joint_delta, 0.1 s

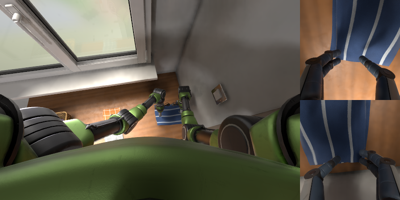R joints 4 2 71 -9 -110 -13, 389 -259 47, 4 1 -100, 99 15 4, 44, tips 0 -31 145, 12 30 146, -12 30 147. L joints -40 17 51 28 -95 44, 366 -78 46, 3 1 -100, -99 -16 -3, 44, tips 0 31 145, 12 -30 147, -12 -30 147. Torso joints 790. Base. Head 0 69. Camera 90 -2 1019, 36 0 -93, 0 -100 0

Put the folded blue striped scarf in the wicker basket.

R498500500501500502499t500500500i500500500m500500500 L500497506500498501501t500500500i500500500m500500500 B500500500
